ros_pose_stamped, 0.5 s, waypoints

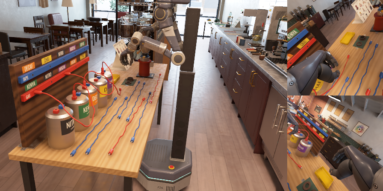R 291 -271 398, 37 30 -88, 78 41 47, 26, tips 15 26 124, 21 67 125, 4 67 125, -12 68 121, -28 70 109. L 308 134 280, -10 -15 -98, -86 51 1, 14, tips 15 -35 123, 21 -63 125, 4 -65 125, -13 -66 121, -27 -68 109. Base. Camera -53 1833 734, 13 -92 -37, -99 -16 4
right_pose: {position: {x: 0.2912, y: -0.2706, z: 0.3976}, orientation: {x: 0.492, y: 0.836, z: 0.229, w: 0.084}}
right_gripper: {position: 0.0258}
right_thumb: {thumb_x: 0.0153, thumb_y: 0.0265, thumb_z: 0.1244}
right_index: {index_x: 0.0212, index_y: 0.0672, index_z: 0.1249}
right_middle: {middle_x: 0.0043, middle_y: 0.0673, middle_z: 0.1249}
right_ring: {ring_x: -0.0124, ring_y: 0.0684, ring_z: 0.1214}
right_little: {little_x: -0.0277, little_y: 0.0702, little_z: 0.1094}
left_pose: {position: {x: 0.3076, y: 0.1340, z: 0.2800}, orientation: {x: 0.492, y: -0.866, z: 0.040, w: 0.081}}
left_gripper: {position: 0.0140}
left_thumb: {thumb_x: 0.0153, thumb_y: -0.0347, thumb_z: 0.1229}
left_index: {index_x: 0.0211, index_y: -0.0629, index_z: 0.1249}
left_middle: {middle_x: 0.0042, middle_y: -0.0645, middle_z: 0.1246}
left_ring: {ring_x: -0.0126, ring_y: -0.0656, ring_z: 0.1212}
left_little: {little_x: -0.0274, little_y: -0.0675, little_z: 0.1094}
base: {forward: 0.0000, left: 0.0000, turn_left: 0.000}

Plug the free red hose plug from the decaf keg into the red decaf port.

right_pose: {position: {x: 0.2912, y: -0.2711, z: 0.3975}, orientation: {x: 0.492, y: 0.836, z: 0.229, w: 0.084}}
right_gripper: {position: 0.0257}
right_thumb: {thumb_x: 0.0151, thumb_y: 0.0260, thumb_z: 0.1243}
right_index: {index_x: 0.0212, index_y: 0.0671, index_z: 0.1249}
right_middle: {middle_x: 0.0043, middle_y: 0.0672, middle_z: 0.1248}
right_ring: {ring_x: -0.0124, ring_y: 0.0686, ring_z: 0.1214}
right_little: {little_x: -0.0270, little_y: 0.0695, little_z: 0.1094}
left_pose: {position: {x: 0.3119, y: -0.0065, z: 0.1516}, orientation: {x: 0.631, y: -0.767, z: 0.010, w: 0.118}}
left_gripper: {position: 0.0212}
left_thumb: {thumb_x: 0.0150, thumb_y: -0.0286, thumb_z: 0.1244}
left_index: {index_x: 0.0211, index_y: -0.0650, index_z: 0.1257}
left_middle: {middle_x: 0.0042, middle_y: -0.0649, middle_z: 0.1252}
left_ring: {ring_x: -0.0126, ring_y: -0.0655, ring_z: 0.1212}
left_little: {little_x: -0.0274, little_y: -0.0679, little_z: 0.1094}
